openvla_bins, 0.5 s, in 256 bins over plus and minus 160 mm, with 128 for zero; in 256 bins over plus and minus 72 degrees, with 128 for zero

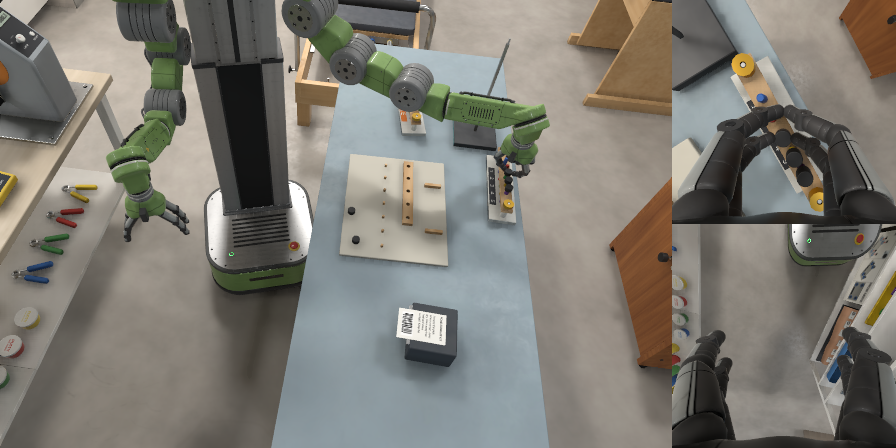R -474 13 1289, -5 58 82, 98 -12 15, 126, tips 18 -74 147, 18 74 147, -18 74 147, -18 -74 147. L 520 -172 1431, 17 33 93, 78 53 -33, 0, tips 18 6 146, 18 -7 146, -18 -18 146, -18 16 146. Base. Camera 1143, 5 -58 -82

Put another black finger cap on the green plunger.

128 128 128 128 128 128 255 128 128 128 128 128 128 128 128 128 128 128 128 128 128 128 128 128 128 57 128 141 129 128 116 130 128 122 129 128 136 129 128 128 128
